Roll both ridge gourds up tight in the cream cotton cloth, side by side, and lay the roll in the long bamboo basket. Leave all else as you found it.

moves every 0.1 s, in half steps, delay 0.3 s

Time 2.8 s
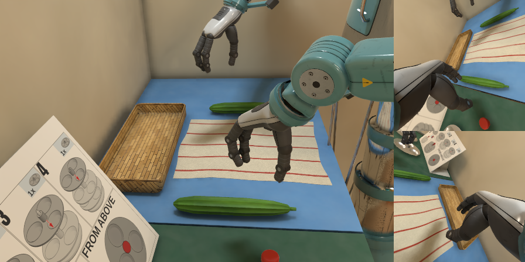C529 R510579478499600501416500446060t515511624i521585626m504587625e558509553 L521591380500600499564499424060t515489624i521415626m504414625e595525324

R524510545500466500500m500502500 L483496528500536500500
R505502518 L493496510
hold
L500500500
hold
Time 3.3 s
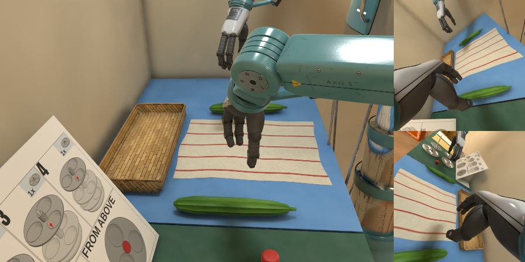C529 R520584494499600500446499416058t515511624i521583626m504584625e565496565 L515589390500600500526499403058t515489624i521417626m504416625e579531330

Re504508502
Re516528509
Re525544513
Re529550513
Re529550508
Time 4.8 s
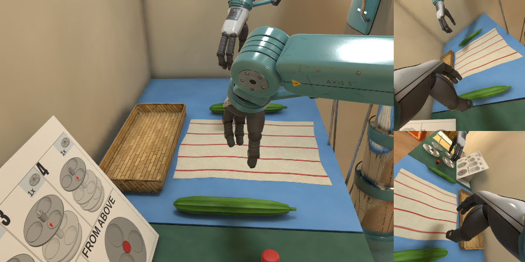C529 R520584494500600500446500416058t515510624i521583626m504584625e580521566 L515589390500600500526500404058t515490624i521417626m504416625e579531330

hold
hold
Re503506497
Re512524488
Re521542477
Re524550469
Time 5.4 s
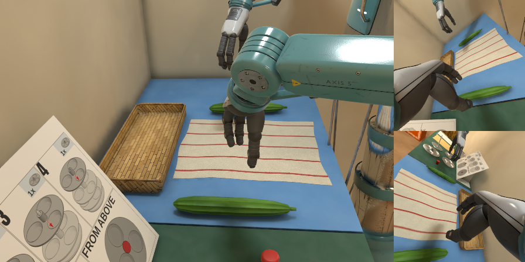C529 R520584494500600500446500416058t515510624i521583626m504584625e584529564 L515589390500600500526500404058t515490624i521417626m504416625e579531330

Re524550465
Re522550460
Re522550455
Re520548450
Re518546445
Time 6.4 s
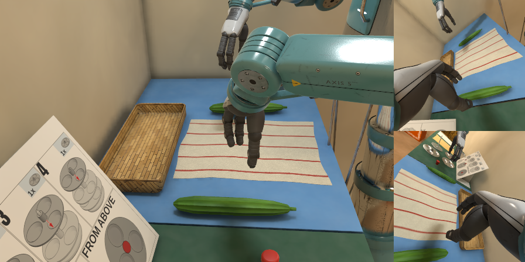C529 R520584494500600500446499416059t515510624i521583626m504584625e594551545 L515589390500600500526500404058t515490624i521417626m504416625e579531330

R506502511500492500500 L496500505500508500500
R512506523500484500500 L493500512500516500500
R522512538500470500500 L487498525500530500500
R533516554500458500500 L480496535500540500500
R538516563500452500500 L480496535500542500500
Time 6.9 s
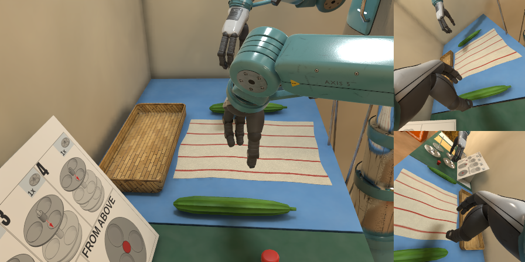C529 R521584495500600500448500415059t515510624i521583626m504584625e594551545 L515589390500600500524500403058t515490624i521417626m504416625e578531331

R538516563501454498500 L484496530500536500500
R530512546499464497500 L490498517500524500500
R520508529498476499500 L495500507
R510504513500488500500 L499500502500502500500
R502502505 L500500500
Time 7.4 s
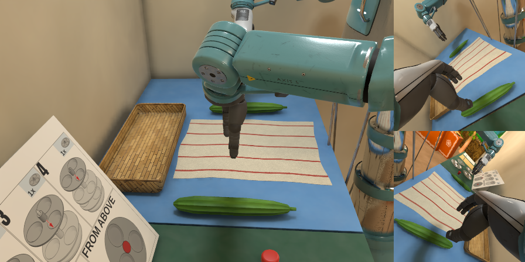C529 R529587508499600500481500402059t515510624i521583626m504584625e597545555 L511589398500600500492500400058t515490624i521417626m504416625e567536339

hold
hold
hold
R500504500 L500504500
R500516500e499514502 L500516500e500516500
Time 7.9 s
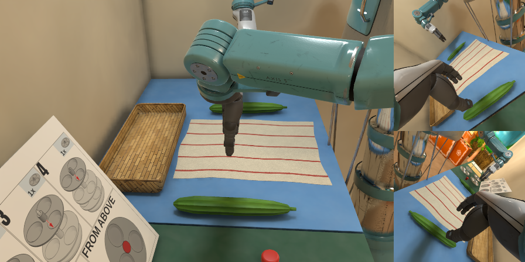C529 R532589512500600499493499400059t515510624i521583626m504584625e598543557 L510588399500600500487500401058t515490624i521417626m504416625e565536341

R500534500e498528505 L500532500e500534500
R500546500e499538508 L500546500e500546500
R500554500e497538507 L500556500e499548502
R500550500e497538507 L500550500e498544499
R500544500e497538507 L500542500e498542499
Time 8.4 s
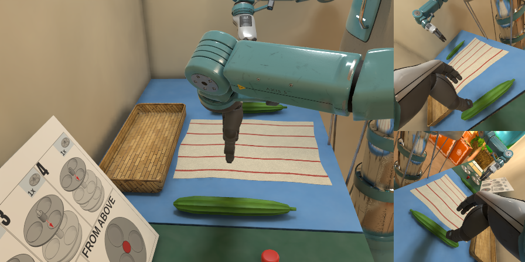C529 R532593512500600500492500400059t515510624i521583626m504584625e598546557 L510592399500600500487500401058t515490624i521417626m504416625e565539341

R500540500e497538507 L500540500e496542498
R500540500e497538507 L500542500e497542497
R500540500e496536509 L500540500e497542497
R500534500e495534511 L500534500e498540495
R500522500e495526511 L501522498e496530494
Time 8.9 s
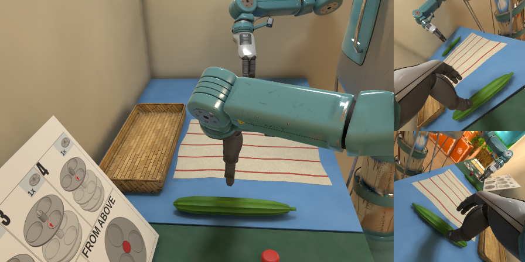C529 R532606512500600500492500400059t515510624i521583626m504584625e597557559 L510606399500600500488500401058t515490624i521417626m504416625e565551341

Re497512507
R500500500
hold
hold
L499502502
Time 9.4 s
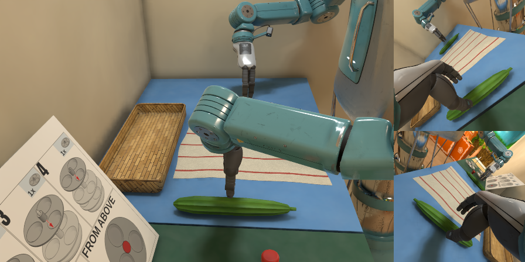C529 R532612512500600500492500400059t515510624i521583626m504584625e596564562 L510612399500600500488500401058t515490624i521417626m504416625e564560339

hold
R501508498 L501506498
R500516496 L502516495
R500532496 L503532493501502498500
R501544494503500499500 L503544493
R500550496 L502550496
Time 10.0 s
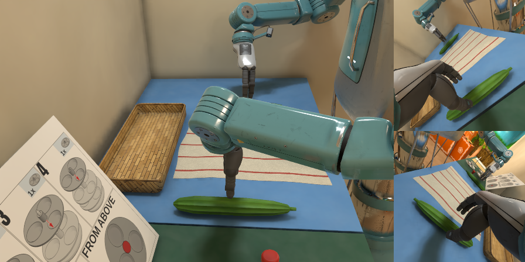C529 R532613512500600500492500400059t515510624i521583626m504584625e596564562 L510613399500600500487500401058t515490624i521417626m504416625e564560340

R499548497 L501550498
R500538500 L500538500
R500524500 L500524500
R500512500 L500512500
hold
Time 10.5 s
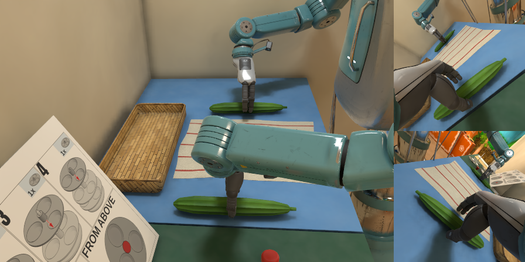C529 R532625511501600501492501400059t515510624i521583626m504584625e596567558 L511625398501600500487500401058t515490624i521417626m504416625e565563342

hold
Rt500503500i500499500m500499501 L500500500t500499500i500501500m500502500
Rt500506500i500495500m500495501 Lt500495500i500505500m500505500
Rm500495500
Rt500505500i500495500m500495500 Lt500495500i500505500m500505500
Rt500504500i500495500m500494500 Lt500496500i500505500m500505500
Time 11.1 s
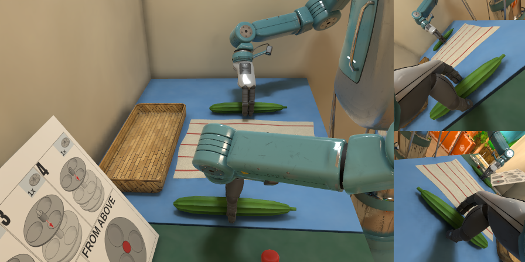C529 R532627511500600501492501400057t515511624i521583626m504583625e596568557 L511627397500600500487500401057t515489624i521417626m504417625e566564343

Rt500504500i500494500m500495500 Lt500496500i500506500m500505500
Rt500504500i500494500m500494500 Lt500496500i500506500m500505500
Rt500504500i500494500m500494500 Lt500496500i500506500m500505500
Rt500504500i500494500m500495500 Lt500496500i500506500m500505500
Rt500504500i500496500m500494500 Lt500501500i500503500m500505500
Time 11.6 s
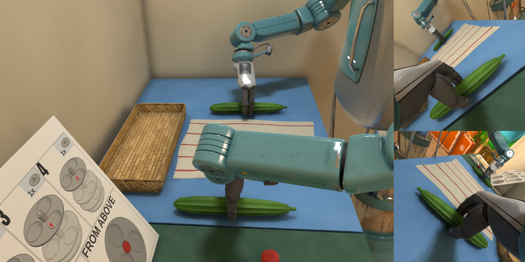C529 R532627511500600501492501400041t515519624i521574626m504575626e596568557 L511627397500600500487500401042t515483624i521426626m504425625e566564343

Rt500503499i500497499m500499499 Li500501500m500505500
Rt500509498i500494498m500498498 Lt500494499i500504499m500501499
Rt501515496i500491497m500497498 Lt501486498i500508498m500501499
Rt501516497i500490498m500495499 Lt501480496i500511497m500503498
Lt501483496
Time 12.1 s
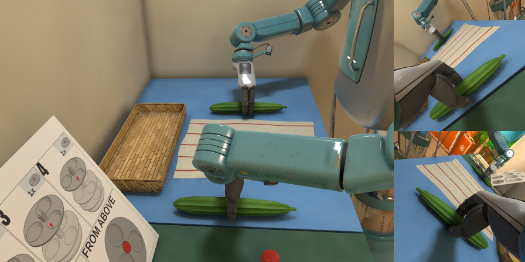C529 R532627511500600501492501400034t515520624i521569626m504569625e596568557 L511627397500600500487500401037t515483625i521431626m504432626e565564343

Ri499490498m500495499 Lt501484497i499512497m500505499
hold
hold
hold
hold
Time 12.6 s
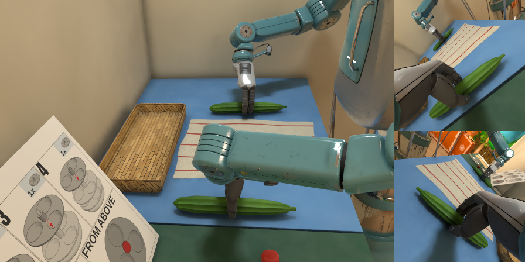C529 R532627511500600501492501400031t515523624i521568625m504569625e596568557 L511627397500600500487500401032t515478624i521432625m504431625e566564343

Le493488490
Le485472480
Le479464478
Le478464480
Le478466481
Le479466484
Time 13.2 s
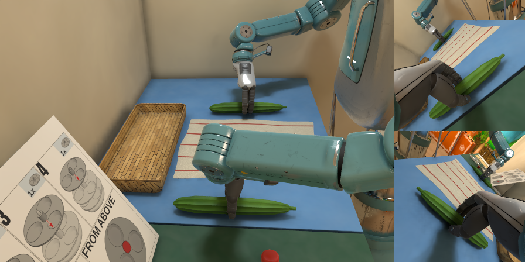C529 R532627511500600501492501400031t515523624i521568625m504569625e596568557 L511627398500600500487500401032t515479624i521432625m504431625e564562342

Le480466487
R500492500 L500494500e483470488
R500482500 L500482500
R499464502500502500500 L502466505500496500500
R500446500500506500500 L506452516500490500500
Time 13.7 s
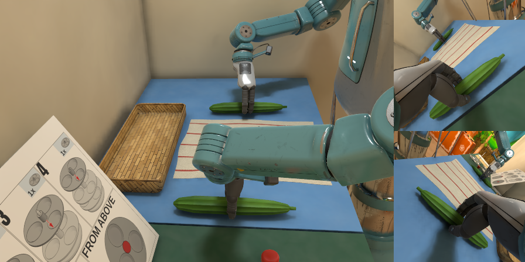C529 R532627511500600501492501400031t515523624i521568625m504569625e596568557 L511627397500600500487500401032t515479624i521432625m504431625e558552337

R498444499500514500500 L515454531498478499500
R494458499499528502500 L527468553496462500500
R493474501499540502500 L537486571496450500500
R493486501498548499500 L541494579498444499500
R491494500498552499500 L542496584498440499500
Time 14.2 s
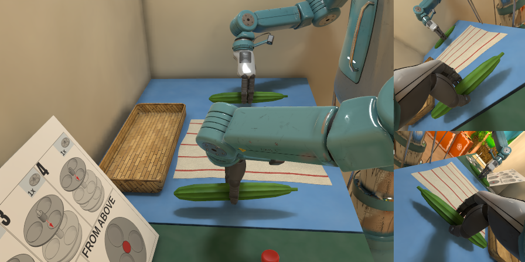C529 R532617511500600501487501401031t515523624i521568625m504569625e597566560 L512618401501600499495499400032t515479624i521432625m504431625e558547333

R489496500500554500500 L541498586496438498500
R489494500500554500500 L538498587496436498500
R489494500500554500500 L536498586498436499500
R491494500500554500500 L537496584498436499500
R492494499499556502500e529530465 L539498585496436498500
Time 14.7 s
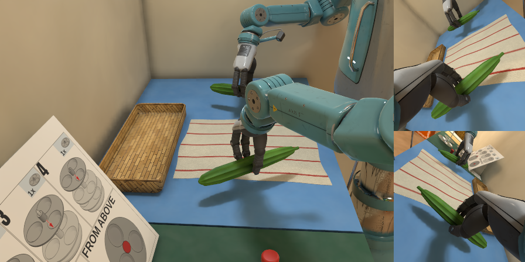C529 R529613511500600500447501415031t515523624i521568625m504569625e605566561 L523617421503600496543495410032t515479624i521432625m504431625e561555337

R492494499501556503500 L539498585496438498500
R491496500502554501500 L540500583497438497500
R489496500500554500500 L538504578497442497500
R489496500500554500500 L533512565499452497500e526526599
R489494500500554500500 L524524545498466499500e516512564
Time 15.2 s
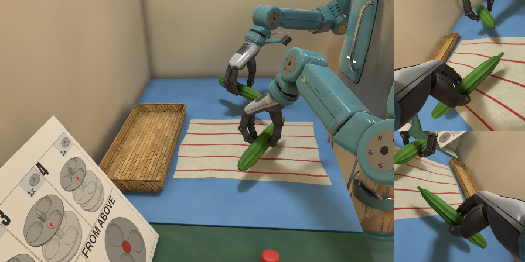C529 R527612511500600500412500452031t515523624i521568625m504569625e612573554 L533616444507600496585492449032t515479624i521432625m504431625e569578363

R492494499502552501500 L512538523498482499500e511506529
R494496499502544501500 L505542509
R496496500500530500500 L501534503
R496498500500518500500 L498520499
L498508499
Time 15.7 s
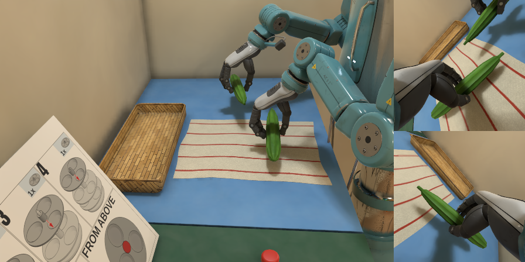C529 R524611511500600500400500500031t515523624i521568625m504569625e613581539 L541621459511599498598489485032t515479624i521432625m504431625e576585385

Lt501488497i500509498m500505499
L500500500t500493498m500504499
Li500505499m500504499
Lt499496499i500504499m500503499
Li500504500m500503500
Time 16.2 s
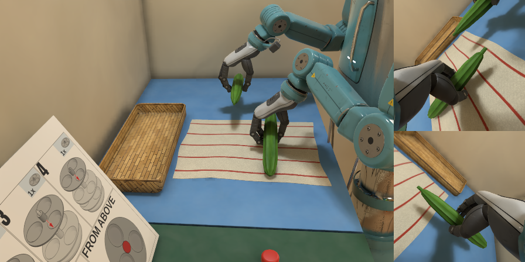C529 R523610511500600500401500515031t515523624i521568625m504569625e612583533 L541626459511599498598489485010t517465622i521443623m504436624e577585385

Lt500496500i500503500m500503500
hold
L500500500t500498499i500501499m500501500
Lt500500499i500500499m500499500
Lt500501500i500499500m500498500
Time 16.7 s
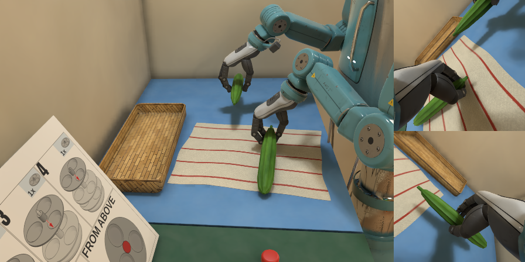C529 R523610511500600500401500515031t515523624i521568625m504569625e612583534 L541626459511599498598489484001t516461621i521447623m504441623e577585385

Lt500502500i500498500m500497500
Lt500503500i500497500m500496500
Lt500504500i500497500m500496500
Lt500512502i500487502m500490501
Lt499519503i500477502m500485501
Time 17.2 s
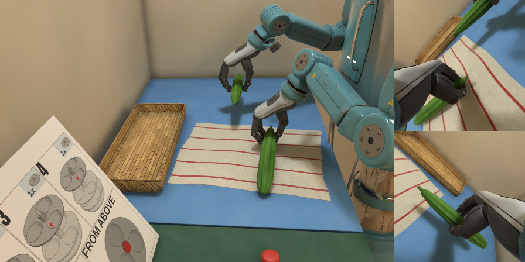C529 R523610511500600500401500515031t515523624i521568625m504569625e612583534 L541626459511599498598489484003t516461621i521446623m504440623e577585385

Lt499522503i500471501m500482501
Li500483501m500487501
Lt500509500i500494500
hold
Lt500502500
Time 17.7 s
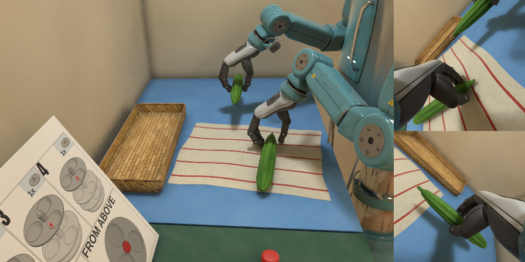C529 R523610511500600500401500515031t515523624i521568625m504569625e612583534 L541626459511599498598489484042t515480624i521422625m504423625e577585385

hold
L500494500
L500484500
L500470500
L500454500
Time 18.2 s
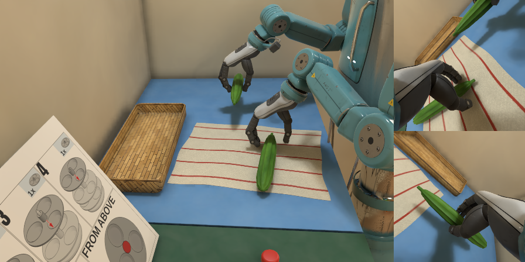C529 R523610511500600500401500515031t515523624i521568625m504569625e612583534 L541626459511599498598489484058t515489624i521416625m504416625e577585385

L500450500
L500462500
L500478500500500500500
L500490500
hold
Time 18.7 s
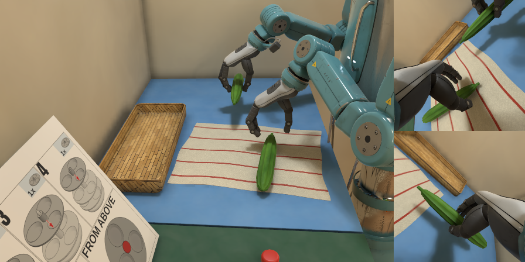C529 R523610511500600500401500515031t515523624i521568625m504569625e612583534 L541617459511599499598489484058t515489624i521416625m504416625e576585386

hold
B500501499
B498510492
B496524480
B495536470
B494540468
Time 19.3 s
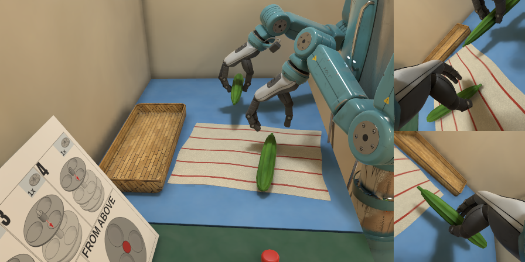C529 R523610511500600500401500515031t515523624i521568625m504569625e612583533 L541614459511599498598489484058t515489624i521416625m504416625e576585387

B495533474
B497517486
hold
hold
hold
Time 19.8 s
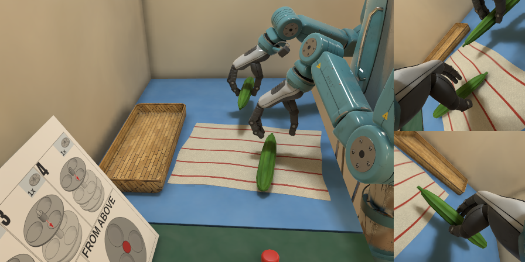C529 R529610502500600500403500525031t515523624i521568625m504569625e620583516 L542614448510599498596489475058t515489624i521416625m504416625e569585374

hold
hold
hold
L494502493
L488506482
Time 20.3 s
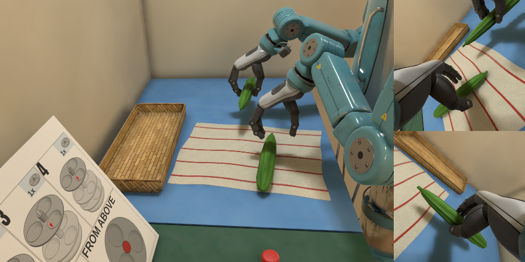C529 R530610502500600500403500525031t515523624i521568625m504569625e621583515 L542614448510599497596489474058t515489624i521416625m504416625e569585373

L477510468
L470516458
L472522459
L478530466
L487538481
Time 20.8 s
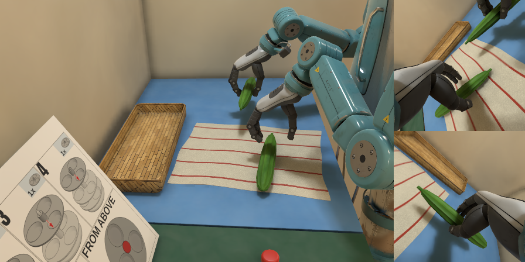C529 R530610502500600500403500525031t515523624i521568625m504569625e621583515 L539616445510599497596489474058t515489624i521416625m504416625e568585369

L494540493
L499532497
L500522500
hold
hold
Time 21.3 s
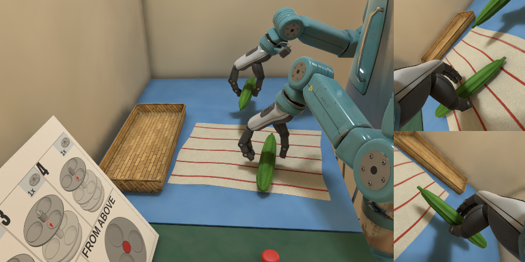C529 R530610502500600500403500525031t515523624i521568625m504569625e621583515 L534624438511599497596489474058t515489624i521416625m504416625e569584361

L500500500
Lt500495500i500506500m500505500
hold
Lt500495500m500505500
Lt500496500i500505500m500505500
Lt500496500i500505500m500505500
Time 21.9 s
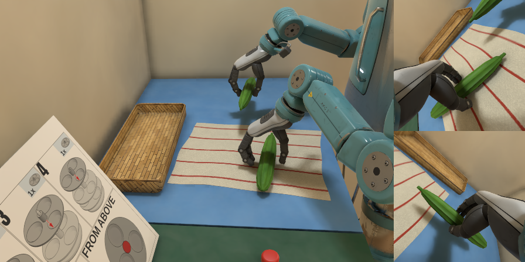C529 R530610502500600500403500525031t515523624i521568625m504569625e621583515 L534627438510599497596489474056t515489624i521418625m504417625e569584361

Lt500496500m500505500
Lt500496500i500504500m500505500
Lt500501500i500504500m500505500
Li500504500m500505500
Li500504500m500502500
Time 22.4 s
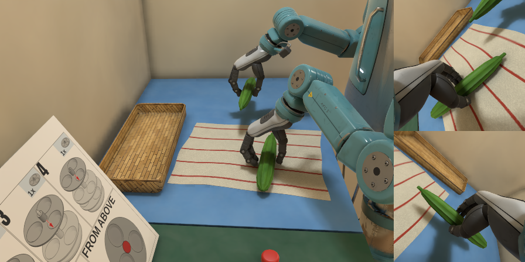C529 R530610502500600500403500525031t515523624i521568625m504569625e621583515 L534627438510599497596489474041t515482624i521426625m504426625e569584361

Li500504500m500499500
Li500504500m500499500
Lt501493499i500502499m500503499
Lt501486498i500505499m500505499
Lt501482497i500508498m500506498
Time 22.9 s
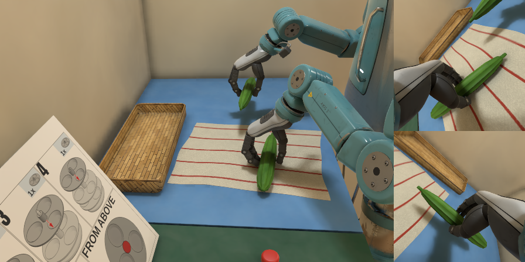C529 R530610502500600500403500525031t515523624i521568625m504569625e621583515 L534627438510599497596489474037t515483624i521431625m504431626e569584361

hold
Lt501484497i499511497m500507498
hold
hold
L500492500
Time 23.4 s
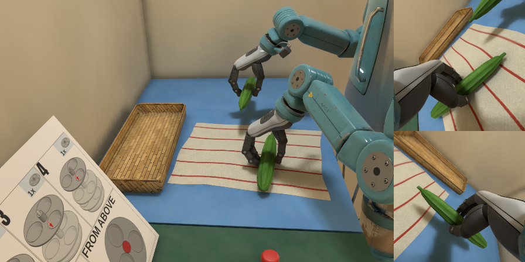C529 R530610502500600500403500525031t515523624i521568625m504569625e621583515 L534627438510599497596489474032t515479624i521432625m504432625e569584361

L501484503
L506478511e491500511
L513476521
L519484532500498500500
L523496541
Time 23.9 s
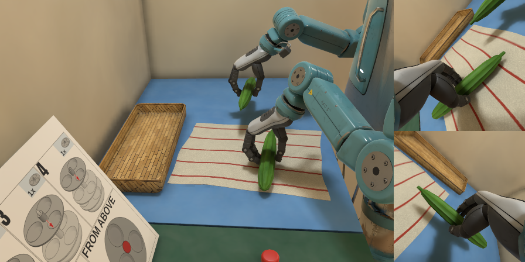C529 R530610502500600500403500525031t515523624i521568625m504569625e621583515 L534625438510599497596489474032t515480624i520433625m504433625e569584361

L520510535500498500500
L512518523500498500500
L507520510
L503516503
hold
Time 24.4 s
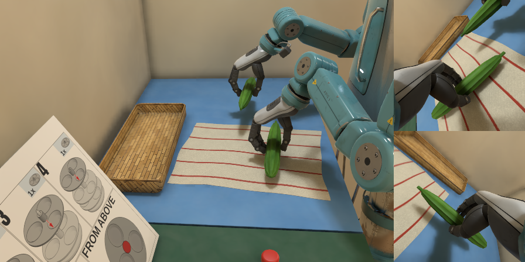C529 R530610502500600500403500525031t515523624i521568625m504569625e621583515 L539624446510599498596489476032t515480624i520433625m504433625e570585369

hold
hold
L501500498t500492499i500505499m500503499
Lt501500500i500501500m500501500
L500500500t500501500i500499500m500499500
Lt500501500i500498500m500498500
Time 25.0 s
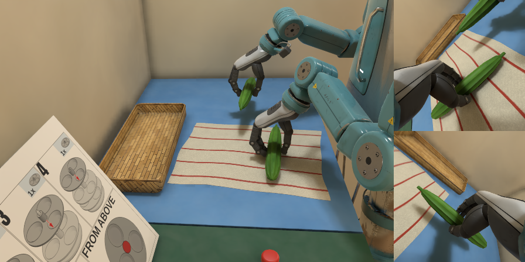C529 R530610502500600500403500525031t515523624i521568625m504569625e621583515 L540627447510599498596489476032t515480624i520433625m504433625e571586370

Lt500501500i500498500m500497500
Lt500502500i500497500m500497500
Lt500505500i500492500m500492500
Lt500503500
Lt500500499
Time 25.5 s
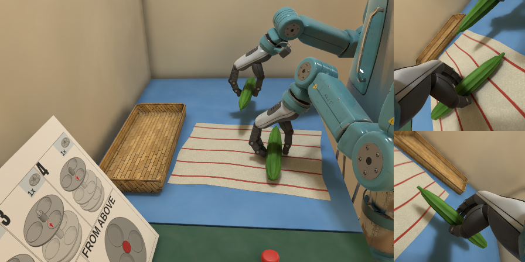C529 R530610502500600500403500525031t515523624i521568625m504569625e621583515 L540627447510599498596489476038t515483625i521430625m504430625e571586370

Lt500498500
L500494500
L500480500
L498464495499504502500t500505500i501494500m500494500
L495452482501512503500t500506500
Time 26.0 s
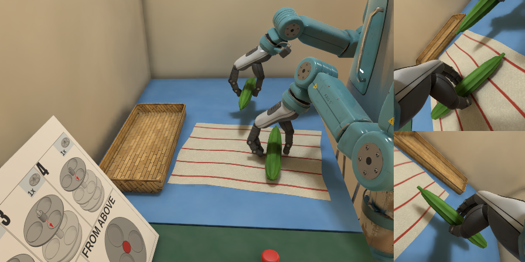C529 R530610502500600500403500525031t515523624i521568625m504569625e621583515 L540627447510599498596489476047t515484624i521423625m504423625e571586370

L486456463500526504500e469486447
L478468442501544507500e458472407
R499500497 L471482426505556509500e455456375
R501500494 L471488417506560507500e459436360
R500500476 L475490419506562507500e461418365
